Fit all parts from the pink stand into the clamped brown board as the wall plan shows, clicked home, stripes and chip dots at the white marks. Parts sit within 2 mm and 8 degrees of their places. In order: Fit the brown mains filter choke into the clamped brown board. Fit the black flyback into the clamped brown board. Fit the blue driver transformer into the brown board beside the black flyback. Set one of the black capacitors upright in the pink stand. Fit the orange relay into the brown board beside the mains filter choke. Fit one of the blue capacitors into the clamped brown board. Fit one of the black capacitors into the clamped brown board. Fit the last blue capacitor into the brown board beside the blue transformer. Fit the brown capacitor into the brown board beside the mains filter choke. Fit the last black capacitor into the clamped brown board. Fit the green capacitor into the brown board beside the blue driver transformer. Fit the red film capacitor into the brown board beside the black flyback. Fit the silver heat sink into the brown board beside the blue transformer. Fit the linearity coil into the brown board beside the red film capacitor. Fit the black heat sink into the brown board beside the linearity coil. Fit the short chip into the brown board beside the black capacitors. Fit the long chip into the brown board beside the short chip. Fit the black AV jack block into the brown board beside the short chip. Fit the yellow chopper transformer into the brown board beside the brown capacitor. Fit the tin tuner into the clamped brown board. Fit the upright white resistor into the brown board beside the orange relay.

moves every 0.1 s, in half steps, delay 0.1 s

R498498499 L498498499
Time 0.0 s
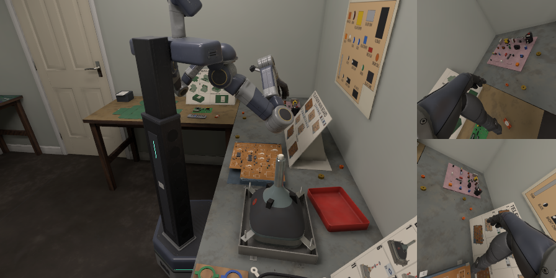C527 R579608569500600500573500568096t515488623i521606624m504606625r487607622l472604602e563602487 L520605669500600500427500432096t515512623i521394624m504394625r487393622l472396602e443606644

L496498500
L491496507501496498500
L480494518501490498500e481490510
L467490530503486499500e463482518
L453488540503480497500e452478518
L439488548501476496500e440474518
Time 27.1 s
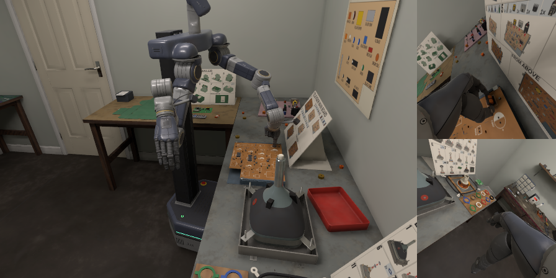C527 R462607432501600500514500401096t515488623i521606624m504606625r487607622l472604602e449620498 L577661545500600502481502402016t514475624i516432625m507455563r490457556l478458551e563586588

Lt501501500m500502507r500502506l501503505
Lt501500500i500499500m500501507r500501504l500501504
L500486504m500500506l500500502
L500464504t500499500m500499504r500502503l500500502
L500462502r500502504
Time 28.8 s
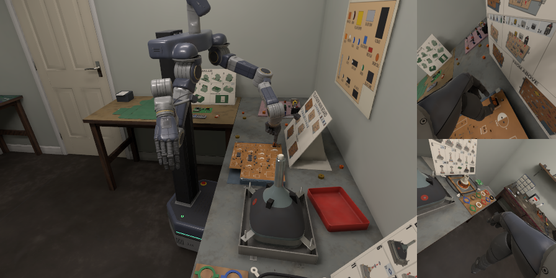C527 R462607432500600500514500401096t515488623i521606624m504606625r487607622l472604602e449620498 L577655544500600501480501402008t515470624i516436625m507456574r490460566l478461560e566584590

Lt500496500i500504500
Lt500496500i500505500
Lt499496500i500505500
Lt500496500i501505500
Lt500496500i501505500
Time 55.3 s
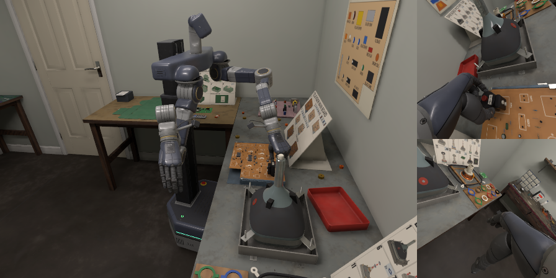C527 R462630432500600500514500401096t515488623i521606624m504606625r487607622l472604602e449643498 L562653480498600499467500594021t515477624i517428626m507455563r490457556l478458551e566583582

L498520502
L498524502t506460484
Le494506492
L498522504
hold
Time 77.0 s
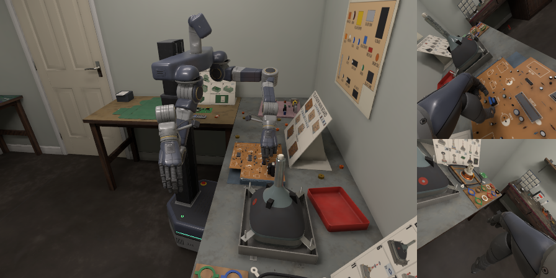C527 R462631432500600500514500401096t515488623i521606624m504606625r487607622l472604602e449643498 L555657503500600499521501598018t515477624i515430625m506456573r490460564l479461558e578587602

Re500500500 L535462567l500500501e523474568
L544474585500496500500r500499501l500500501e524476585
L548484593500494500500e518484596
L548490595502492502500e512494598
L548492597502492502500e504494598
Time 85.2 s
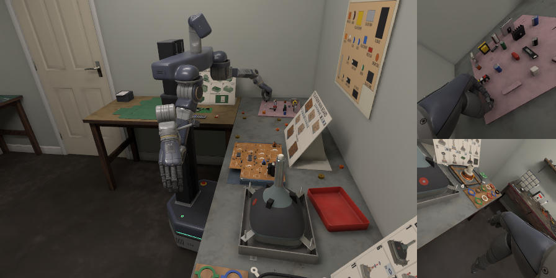C527 R462630432500600500514500401096t515488623i521606624m504606625r487607622l472604602e449643498 L606666738500600500404500527001t515464624i516441625m506456565r491459557l479459552e522598704

hold
L498496498
L498492498
L498484500e498484504
L498474500
L498468500
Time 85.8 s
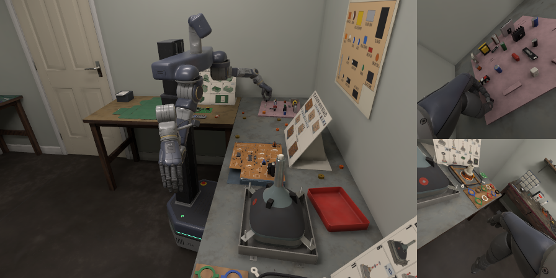C527 R462630432500600500514500401096t515488623i521606624m504606625r487607622l472604602e449643498 L606665738500600500404500527001t515464624i516441625m506455563r490458556l478458551e522596704

L498464500
L498470500
L498484500
hold
hold
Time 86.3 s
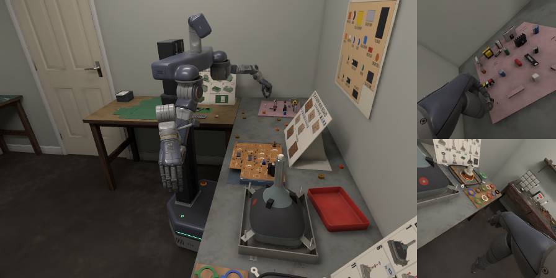C527 R462630432500600500514500401096t515488623i521606624m504606625r487607622l472604602e449643498 L606658738500600500404500527001t515464624i516441625m506455563r490458556l478458551e520593705

L496490478500512500500
L493482454500526500500
L489480432500538500500e484486504
L488484414498546500500
L486488402498548500500
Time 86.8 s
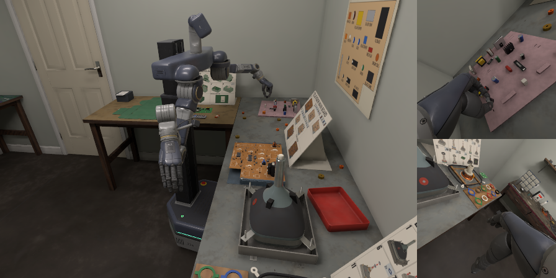C527 R462630432500600500514500401096t515488623i521606624m504606625r487607622l472604602e449643498 L605655729500600500410500543001t515464624i516441625m506455563r490458556l478458551e517591706

L484490396498546500500e484496502
L482492396500542500500e484494502
L482494396500538500500e492496502
L482496394498536502500e496498500
L482496394498532502500e500500500
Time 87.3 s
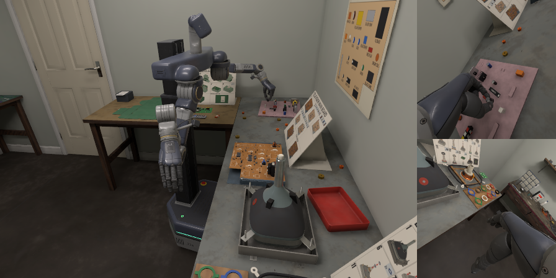C527 R462630432500600500514500401096t515488623i521606624m504606625r487607622l472604602e449643498 L601653701500600500435500576001t515464624i516441625m506455563r490458556l478458551e513590706

L482498396498530500500e502500500
L482498398498528500500e506498500
L482496396498526500500e508496500
L480496396498524500500e516502498
L478498398498522500500e518500498
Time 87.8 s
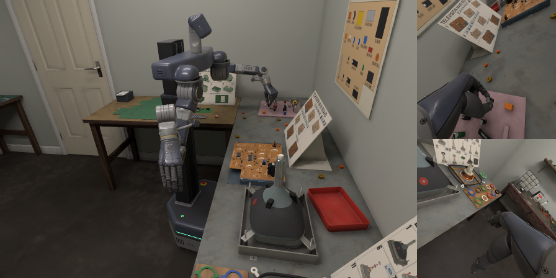C527 R462630432500600500514500401096t515488623i521606624m504606625r487607622l472604602e449644498 L596652671500600499460500591001t515464624i516441625m506455563r490458556l478458551e514589706

L478498398498520500500e522496498
L476498397498518500500e528498497
L474498397498516500500e534498495
L472500397500516498500e538500493
L470500399500516498500e544496491
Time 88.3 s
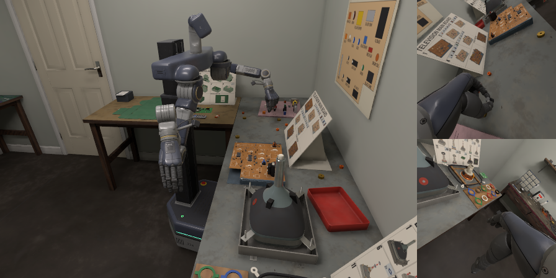C527 R462630432500600500514500401096t515488623i521606624m504606625r487607622l472604602e449643498 L590652642499600499477501597001t515464624i516441625m506455563r490458556l478458551e522588705

L468498399498514500500e548496489
L464498401498514500500e552498485
L460500403498512500500e556496481
L458500403498512500500e562492477
L454498405498512500500e569488469
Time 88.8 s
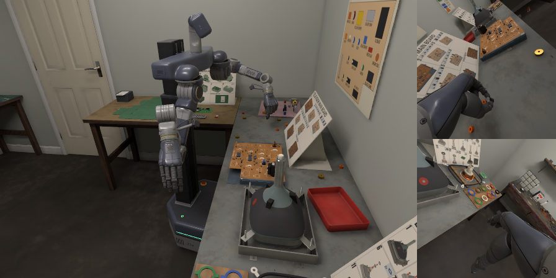C527 R462630432500600500514500401096t515488623i521606624m504606625r487607622l472604602e449643498 L581652614499600499491501600001t515464624i516441625m506455563r490458556l478458551e536587701

L450498407500512498500e573490462
L448500409500510498500e575494454
L444500411498510500500e575494446
L440500413498510500500e575496438
L440502415498510500500e574504426
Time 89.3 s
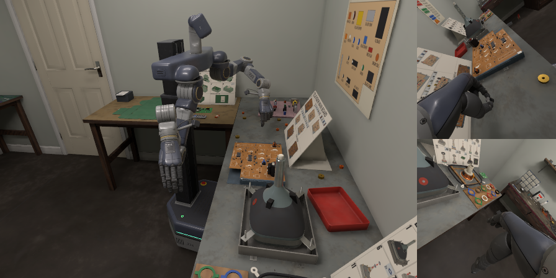C527 R462630432500600500514500401096t515488623i521606624m504606625r487607622l472604602e449643498 L568652588499600499502501600001t515464624i516441625m506455563r490458556l478458551e557584689

L436502417498510500500e570510417
L434502419498508500500
L434502419498508500500
L432502421498508500500
L432504423500508500500
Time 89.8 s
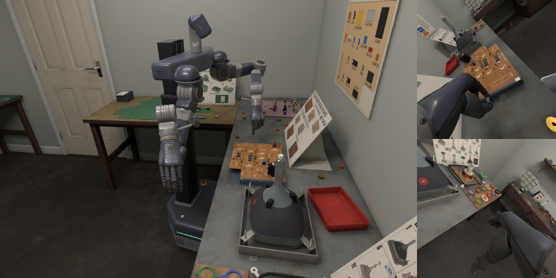C527 R462630432500600500514500401096t515488623i521606624m504606625r487607622l472604602e449644498 L550653565499600498512502599001t515464624i516441625m506455563r490458556l478458551e576588665

L436506427498506500500e526534395
L445508439498504498500
L455506453498504498500
L467506467
L474508477
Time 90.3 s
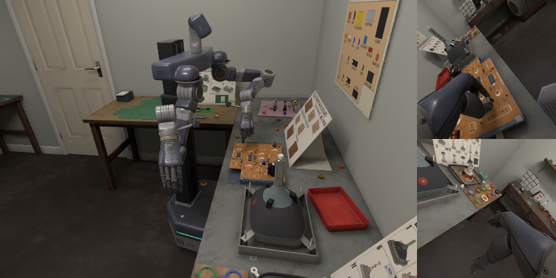C527 R462631432500600500514500401096t515488623i521606624m504606625r487607622l472604602e449643498 L534655546500600498517502598001t515464624i516441625m506455563r490458556l478458551e582598638

L484510484
L490512492
L494512498
L498508502
L500504502
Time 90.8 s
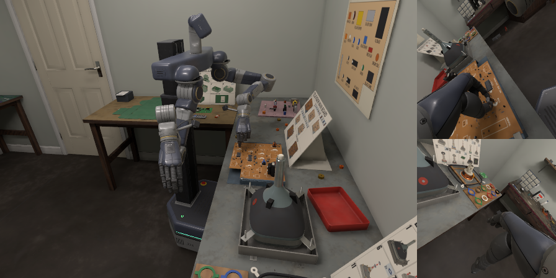C527 R462631432500600500514500401096t515488623i521606624m504606625r487607622l472604602e449643498 L530658541500600497518503598001t515464624i516441625m506455563r490458556l478458551e581602632

hold
hold
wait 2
L498500504
L498500506
hold
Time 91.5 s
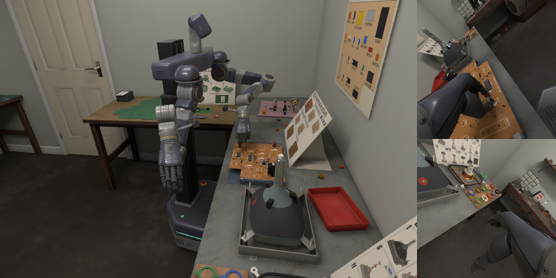C527 R462631432500600500514500401096t515488623i521606624m504606625r487607622l472604602e449643498 L530659541500600497518503598001t515464624i516441625m506455563r490458556l478458551e581602632

hold
hold
L500502502500502500500
L500504502
L500504502
L498504502
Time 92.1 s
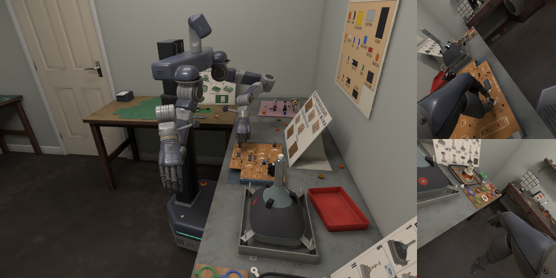C527 R462631432500600500514500401096t515488623i521606624m504606625r487607622l472604602e449643498 L530660542500600497519503598001t515464624i516441625m506455563r490458556l478458551e581603633

hold
L498502502
L500506502
L500508502
L500508504
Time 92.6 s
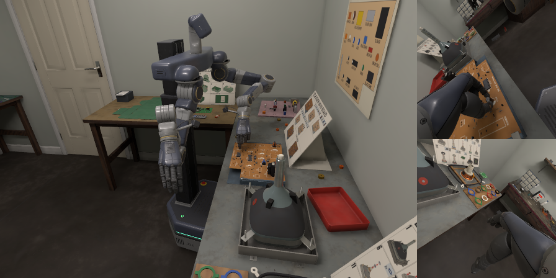C527 R462630432500600500514500401096t515488623i521606624m504606625r487607622l472604602e449643498 L530661542500600497519503598001t515464624i516441625m506455563r490458556l478458551e581603633

L500508504
hold
L500508502
hold
hold
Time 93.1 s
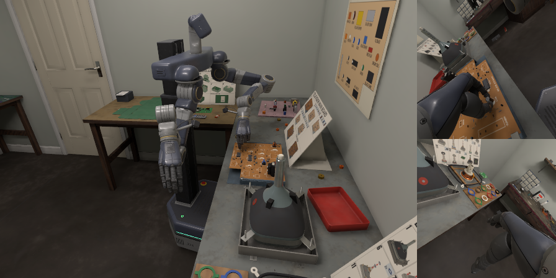C527 R462631432500600500514500401096t515488623i521606624m504606625r487607622l472604602e449643498 L530661542500600497519503598001t515464624i516441625m506455563r490458556l478458551e581604633

L500506504
hold
hold
L500510504t503487496i502512496m500500499r500499500
L500514504
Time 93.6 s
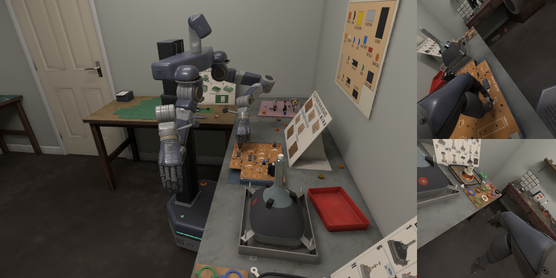C527 R462631432500600500514500401096t515488623i521606624m504606625r487607622l472604602e449643498 L530661542500600497519503598001t515464624i516441625m506455563r490458556l478458551e581604633

L502516504
L502516504
hold
L498510504
hold
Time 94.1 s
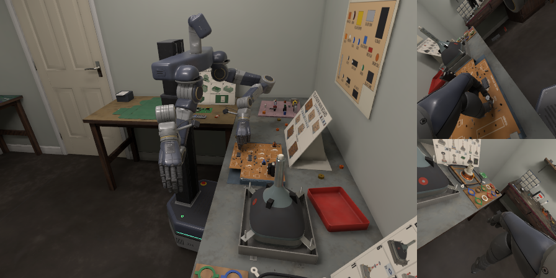C527 R462630432500600500514500401096t515488623i521606624m504606625r487607622l472604602e449643498 L530663542500600497519503598000t516463624i516441625m506455562r490457556l478458551e580605633

hold
L500504504
L500498504e502492498
L498496504e502492498
L498494504e502494498
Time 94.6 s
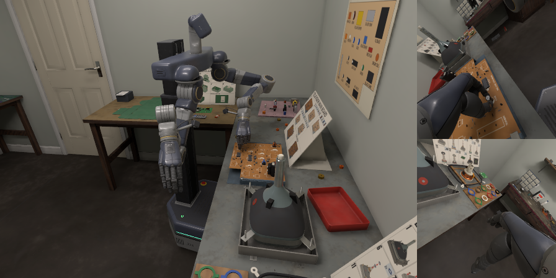C527 R462631432500600500514500401096t515488623i521606624m504606625r487607622l472604602e449643498 L530662542500600497519503598000t516463624i516441625m506455562r490457556l478458551e580604633

Le502496500
hold
hold
hold
hold
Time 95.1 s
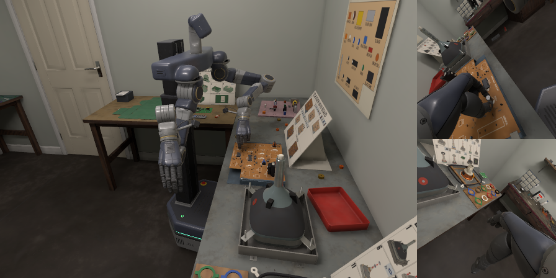C527 R462630432500600500514500401096t515488623i521606624m504606625r487607622l472604602e449643498 L530662542500600497519503598000t516463624i516441625m506455562r490457556l478458551e581603633

hold
L498510502
L498516502t501488496i502513496
L500514502
hold
